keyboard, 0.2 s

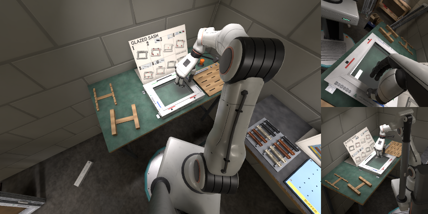R 180 632 549, 19 98 11, -85 22 -48, 37, tips 21 37 177, 34 95 178, 9 96 178, -14 57 94, -31 56 84. Base. Camera 698, 0 87 48, 100 0 0

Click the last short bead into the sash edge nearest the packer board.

> r14 s1 z13 thumb 0 -7 0 index -1 7 0 middle 0 7 0
